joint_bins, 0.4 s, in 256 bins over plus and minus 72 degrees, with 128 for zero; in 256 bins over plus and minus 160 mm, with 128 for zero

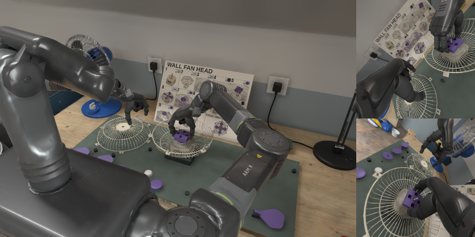R joints 84 18 -81 65 108 -68 -48, 542 3 118, -1 0 -100, 1 100 0, 49, tips 15 14 125, 24 78 126, 6 78 125, -10 43 56, -22 42 51. L joints 108 50 -108 107 73 -54 47, 519 183 163, 1 -1 -100, -95 30 -1, 45, tips 15 -7 124, 15 -90 126, 6 -44 74, -10 -40 66, -21 -39 60. Torso joints 347. Base. Camera -187 -304 714, 76 34 -55, 40 -92 -1

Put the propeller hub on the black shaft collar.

131 128 129 128 129 125 130 159 128 123 128 128 134 128 128 133 128 128 127 130 128 128 128 133 156 121 148 119 128 130 55 128 118 128 128 142 128 128 128 128 128 128 128 128 128 128 127 128 128 128
